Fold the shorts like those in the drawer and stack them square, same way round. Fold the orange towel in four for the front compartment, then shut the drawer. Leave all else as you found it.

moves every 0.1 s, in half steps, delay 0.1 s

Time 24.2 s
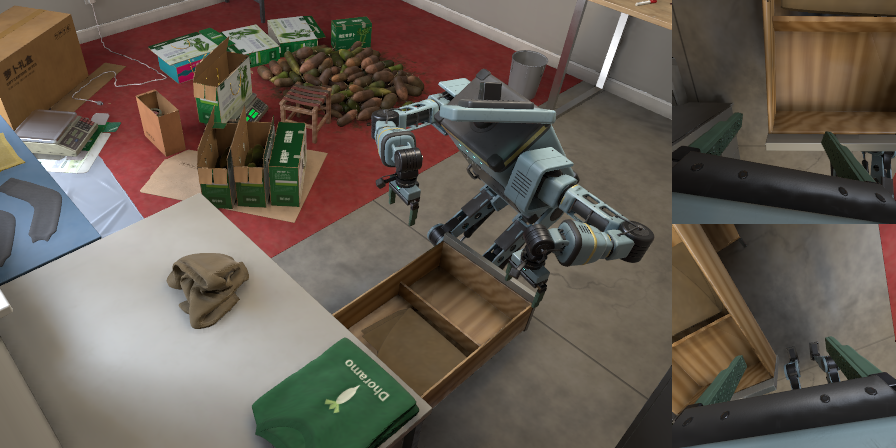C542 R561831622500600500451500587110e549793696 L648848552500600499452501588110e723805567

hold
R498496502 L496494499
R493488507498500502500e494484509 L490488496500500502500
R490480511497500504500e494468515 L483480495497498504500
R486476514497498506500e490472523 L479472495497498504500
R483472518497498508500e491474521 L473466492497498506500
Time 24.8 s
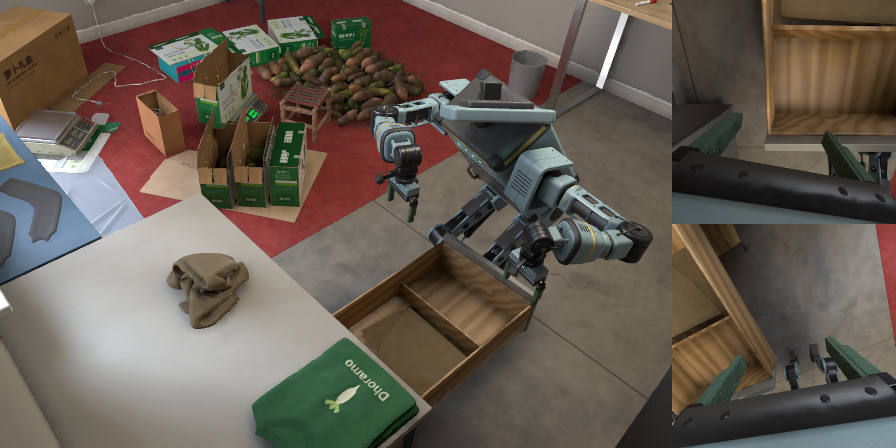C542 R560828624498600499451500587110e548790698 L645844551498600498451501587110e722805566

R481468519495500507500e488472524 L467462491495498507500
R478460521494500509500e490458535 L463456490495498507500
R474458524494498509500e490460537 L459452489495498507500
R471450528494498511500e490464539 L454444486494498509500
R469446531494498511500 L450438484494496509500
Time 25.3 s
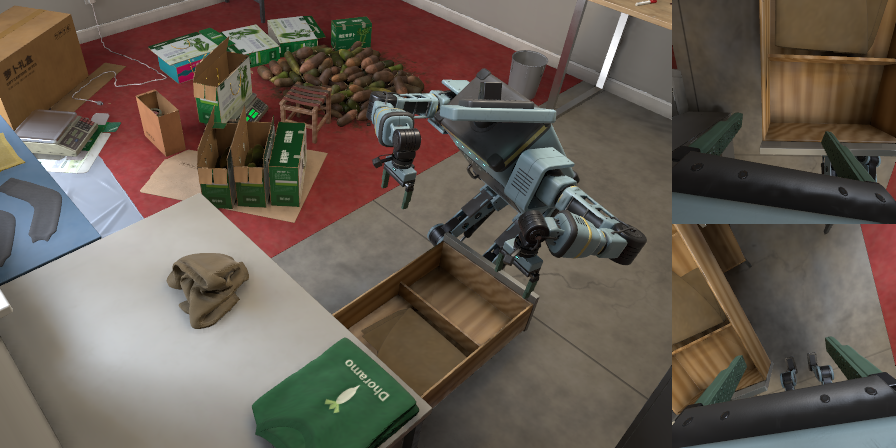C542 R554819629490599494450500587110e546781706 L636833549492600494449501586110e714802562

R468440533492498511500 L448434486494496509500
R466442533492498513500 L446434485492496511500
R466442533492498513500 L446434485492496511500
R467442531494498513500 L446434483492496511500
R467440531494498513500 L446434483494496511500
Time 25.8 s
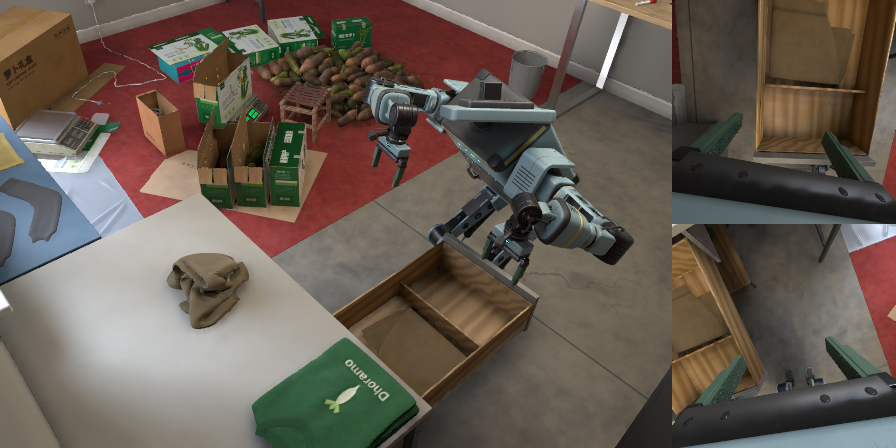C542 R545803638479597486448501586110e543773717 L621815545483598488446501584110e701797557

R466440533492498513500 L446432483494496511500
R466442533492498513500 L446432485492498511500e445476491
R466442533492498513500 L446434485492498511500e444470495
R469444529492498511500 L448440486494496509500e453462501
R471448528494498511500 L454442486494496509500e465454506
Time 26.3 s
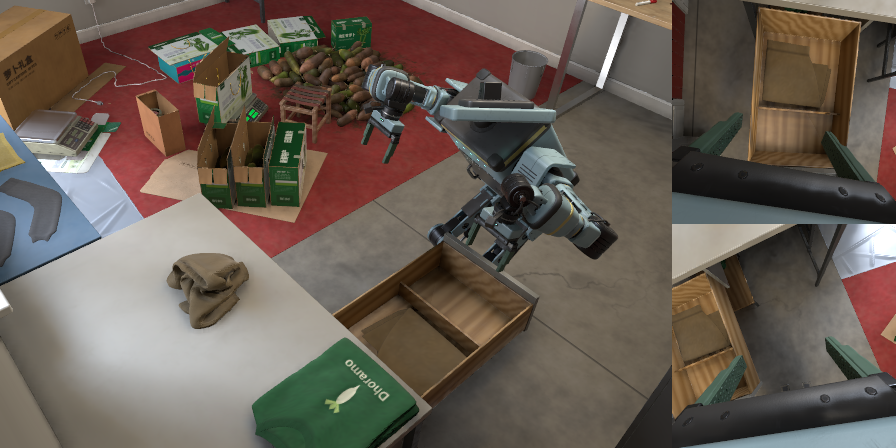C542 R536787647468592479447501585110e543767727 L606797541474595482443500583110e687789554

R476454526494498509500 L457448489494498509500
R478460523494498509500 L463454490494498509500
R481464519495498507500 L467460491495498507500e476464508
R481470517497500508500 L471464491495498505500
R486474514497500506500 L477470492497498506500
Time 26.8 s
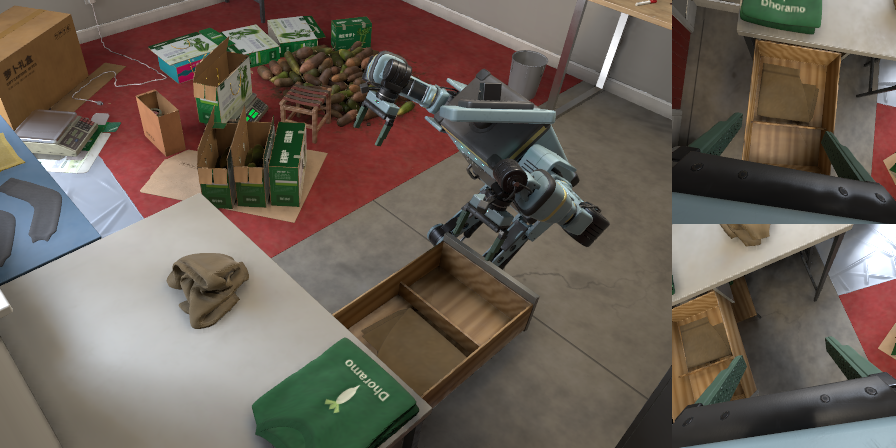C542 R530776653461588474445500583110e543763735 L596784538468592477441500581110e678779556

R488480510497500504500 L481480493
R493486507 L488486496
R497494504500500502500 L496494499498500502500
R500500500
L500500500
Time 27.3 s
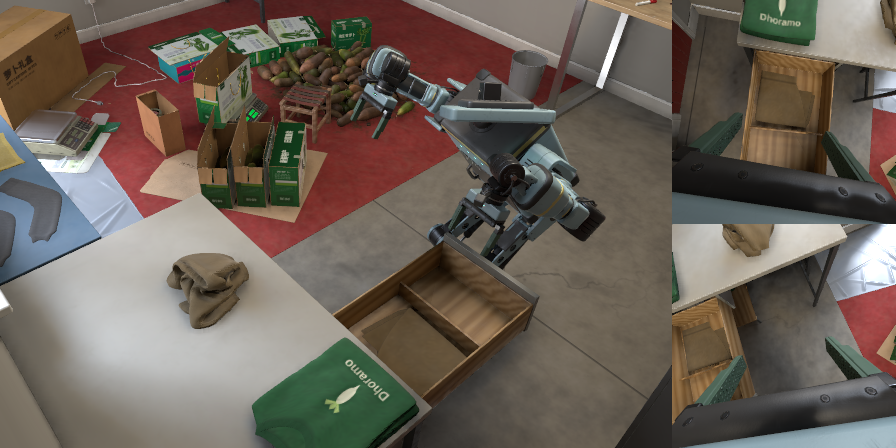C542 R527772655458587473445500583110e543762737 L593780537466591475441500581110e674775557

hold
hold
R500498500
R502492500e502492500 L502492500e507482505
R502480500e502484500 L502480500e515458510
R502466502e502474498 L502464502e518442515
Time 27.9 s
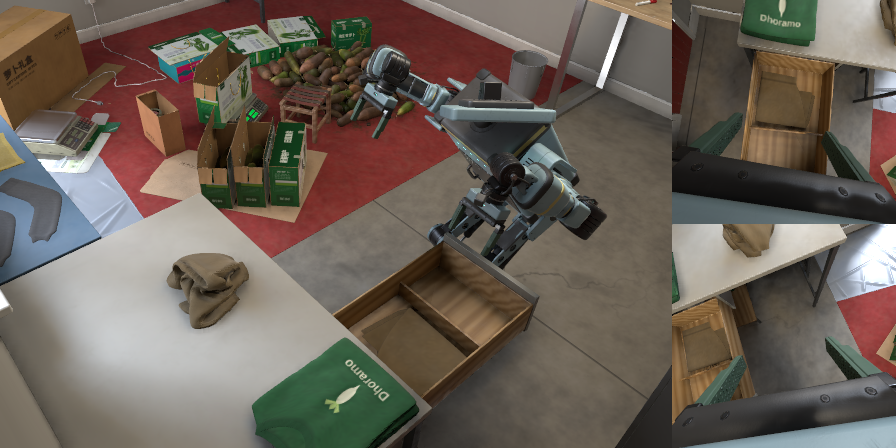C542 R528771655458587473445500583110e544761737 L593779537466591475441500581110e675774558

R502456502e505468497 L500456502e514434516
R502448500e507462495 L500450502e511430518
R500446500500500502500e509458495 L500448500e509432518
R500454500e507460497 L500452500e508440513
R500458500e506462499 L500458500e506446511
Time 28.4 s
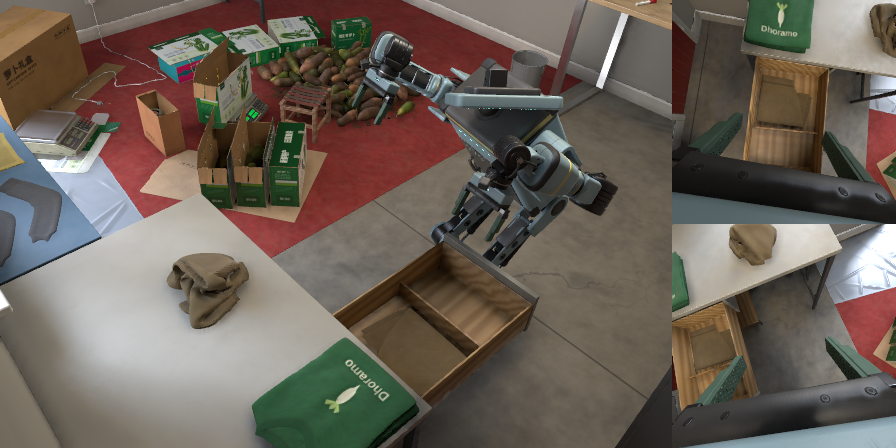C542 R528758655458586472445500583110e545752736 L593766537466590475441500581110e678756562

R500458500e506462499 L498460500e506448511
R500458500e506462499 L498458500500500502500e504448511
R500460500e506462501 L500460500e507450509
R500460500e506462501 L500460502e505450509
R500460500e506462501 L500458500e502448511
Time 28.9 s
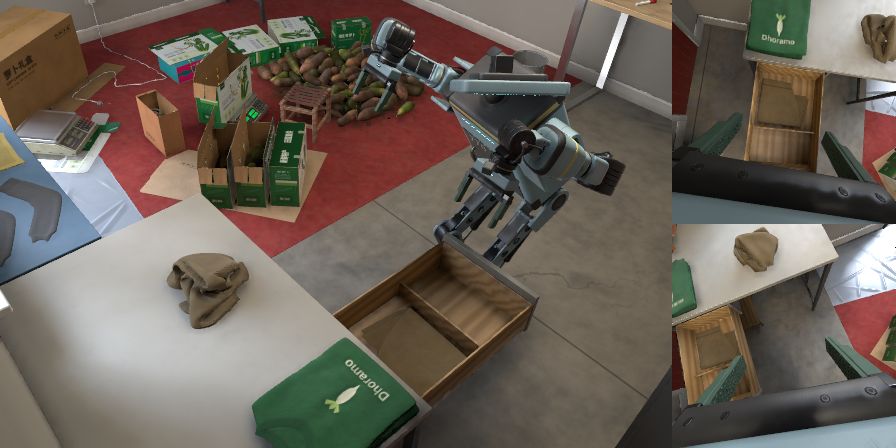C542 R528746655457586472445499583110e547742735 L593754537465590474441500581110e680742565

R498460500e506462499 L500460500e502448511
R500460500e506462501 L500462500e502450511
R500460500e506462501 L500460500e500450510
R500462500e506464501 L500462500e500450510
R500464498e504464501 L498464500e500450510
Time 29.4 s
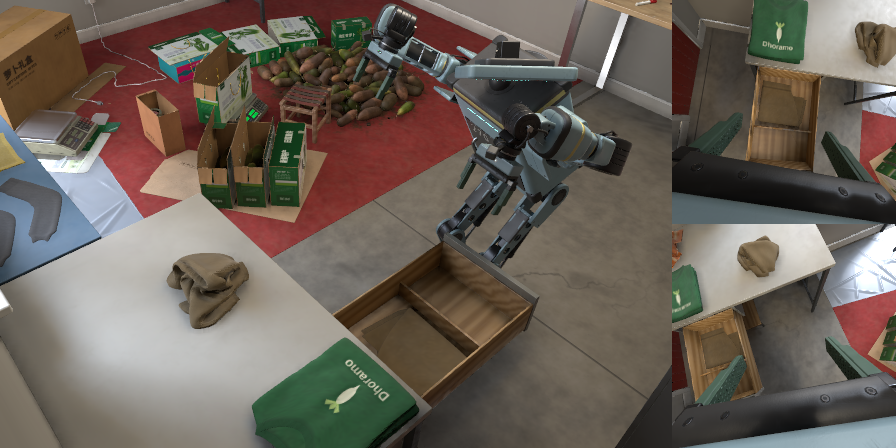C542 R528736656457586472445499584110e549731735 L593743537465590474441500580110e681728568

R500466498e504464501 L498468500e503450509
R498474498e501466504 L498474500502500498500e505450509
R496488499500500498500e499478504 L498488500e503462507
R496500499 L496500499e501482504
hold
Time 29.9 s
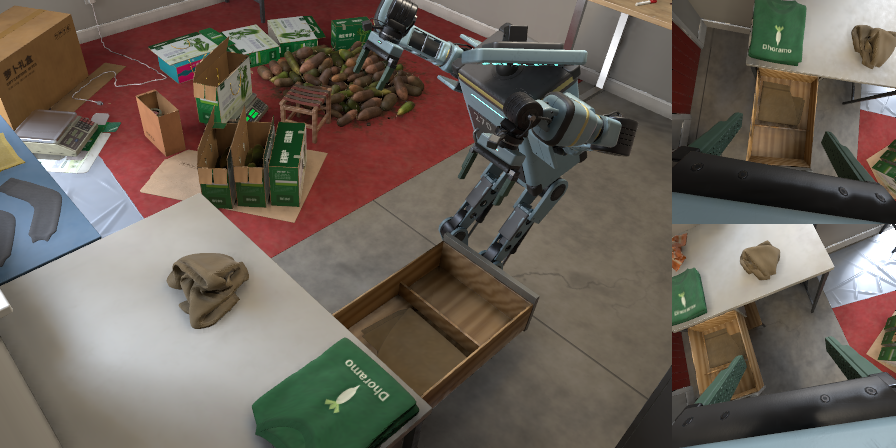C542 R528729655458587473445500583110e550722736 L593737537466591475441500580110e681715570

hold
R502494500
hold
B501499500
B504496502
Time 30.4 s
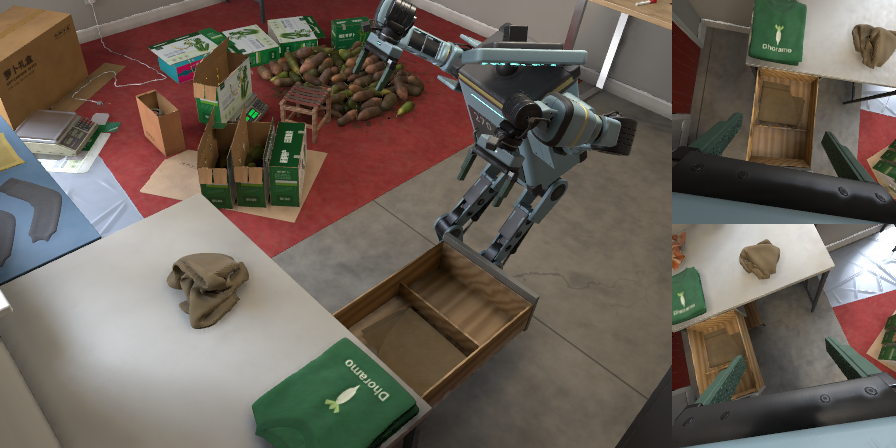C542 R527730655458587473445500583110e550723735 L593738537466591475441500580110e681715570

B509491506
B514486510
B520480514
B525475517
B530471520
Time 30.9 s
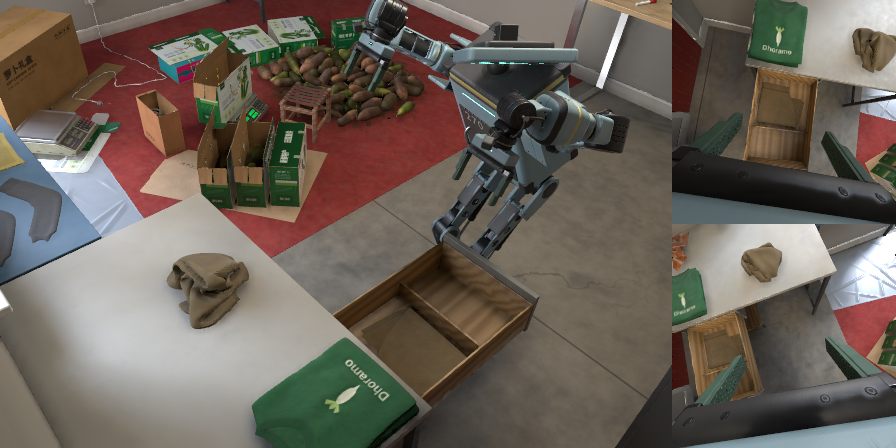C542 R520729653459587471442500582110e541723735 L589737537466591474438500578110e677715573

B533468521
B535466523
B536465524
B536465525
B536465524
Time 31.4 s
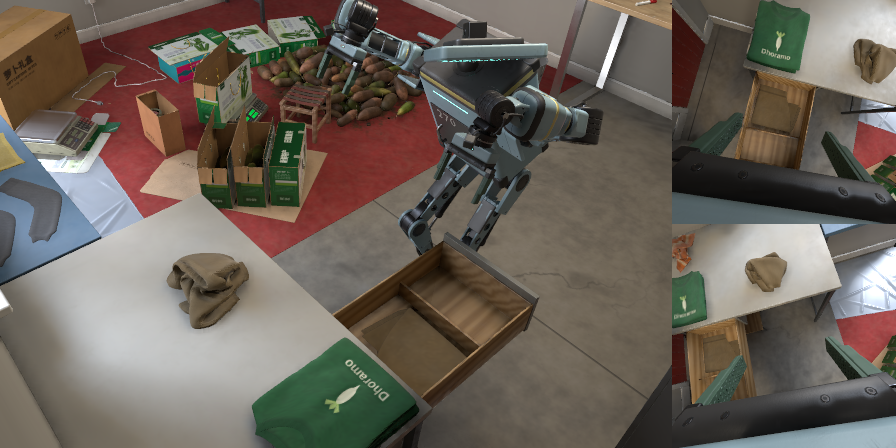C542 R499730648462587468436500576110e515723731 L578737538469591471432500573110e664715580

B535466523
B533468522
B529472520
B525476517
B520480513
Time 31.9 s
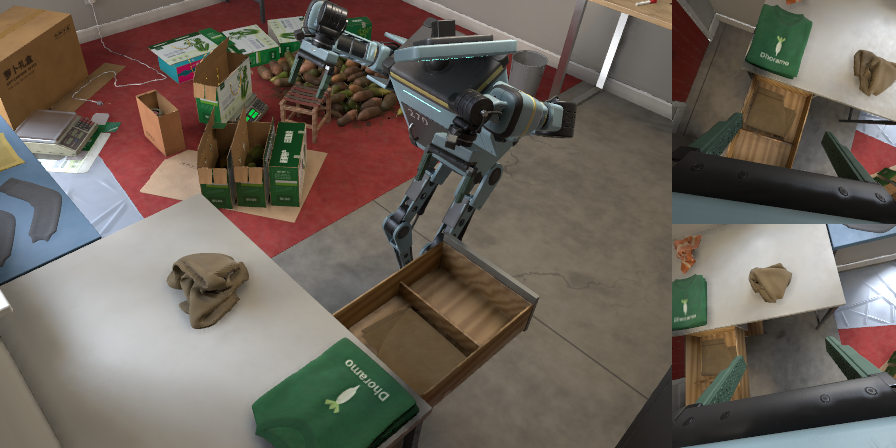C542 R480730640465587465429500571110e489723724 L568738537472591469426500567110e650715587

B515485510
B509491506
hold
B504499500
B510500500
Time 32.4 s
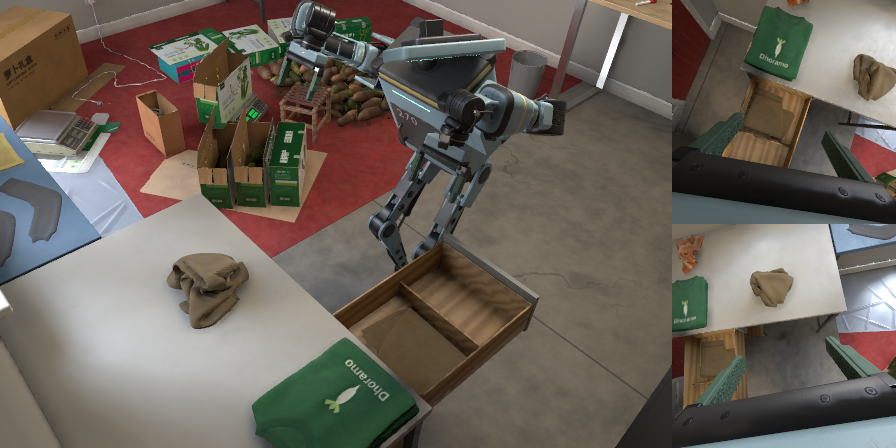C542 R475730638466587464428500569110e479723721 L564738537472591468424500565110e644715589

B518500500
B526499500
B533499500
B539499501
B545499501
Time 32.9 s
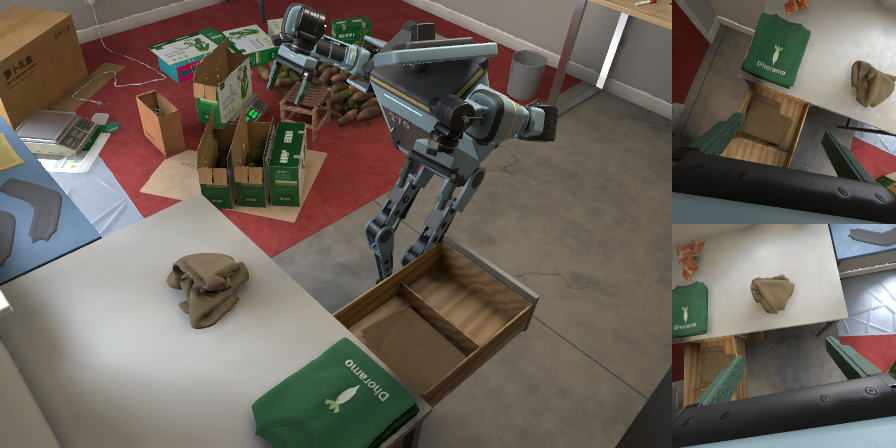C542 R465730630465587464428500569110e471723714 L555737529472591468424500565110e636715582

B551498500
B556498500
B561499500
B565499501
B568498501
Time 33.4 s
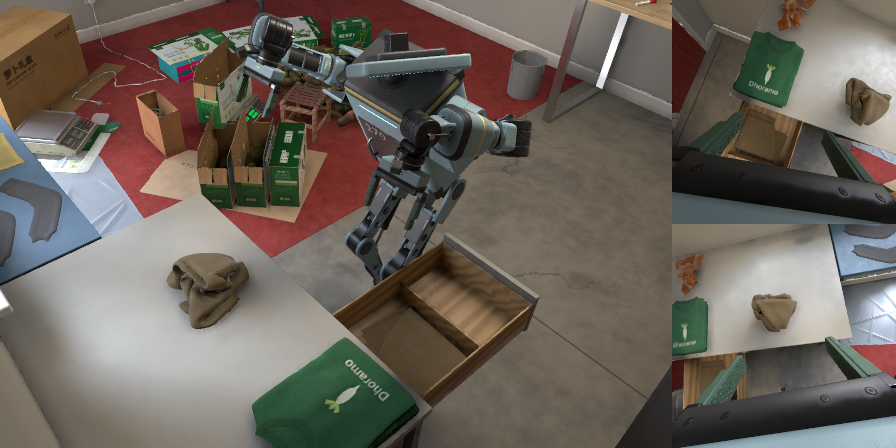C542 R443729611465587464428500569110e449723696 L533737510472591468424500565110e615715564

B570498500
B571498500
B572498500
B573498501
B573499501
